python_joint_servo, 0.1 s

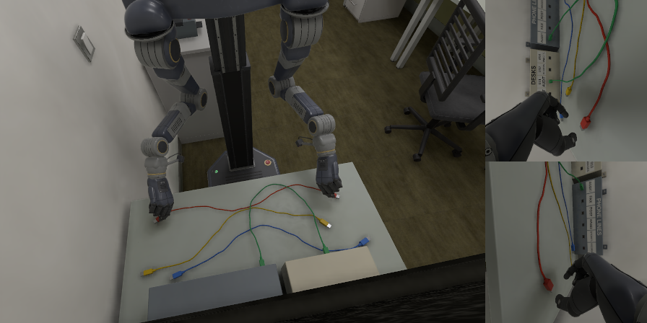R joints 22 -17 5 113 20 -46 -79, 409 -348 49, 34 -56 -76, 86 52 0, 20, tips 15 23 124, 15 71 126, 7 44 74, -10 40 66, -22 39 59. L joints 4 -15 8 112 11 -44 -67, 441 284 52, 41 52 -75, -78 62 0, 19, tips 15 -23 124, 15 -71 125, 7 -43 74, -10 -41 66, -21 -39 59. Torso joints 626. Base. Camera 739 -53 812, -53 4 -84, 17 98 -6
right.servo_j([0.389, -0.297, 0.084, 1.970, 0.353, -0.802, -1.377])
right.gripper.move(0.020)
right.move_thumb(0.015, 0.023, 0.124)
right.move_index(0.015, 0.071, 0.126)
right.move_middle(0.007, 0.044, 0.074)
right.move_ring(-0.010, 0.040, 0.066)
right.move_little(-0.022, 0.039, 0.059)
left.servo_j([0.064, -0.264, 0.137, 1.952, 0.199, -0.774, -1.174])
left.gripper.move(0.019)
left.move_thumb(0.015, -0.023, 0.124)
left.move_index(0.015, -0.071, 0.125)
left.move_middle(0.007, -0.043, 0.074)
left.move_ring(-0.010, -0.041, 0.066)
left.move_little(-0.021, -0.039, 0.059)
torso.move(0.626)
base.move(0.000, 0.000, 0.000)

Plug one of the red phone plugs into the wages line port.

right.servo_j([0.387, -0.294, 0.087, 1.953, 0.361, -0.789, -1.387])
right.gripper.move(0.019)
right.move_middle(0.007, 0.044, 0.075)
right.move_little(-0.022, 0.040, 0.059)
left.servo_j([0.063, -0.266, 0.138, 1.941, 0.202, -0.762, -1.178])
left.move_index(0.015, -0.070, 0.125)
left.move_ring(-0.010, -0.041, 0.065)
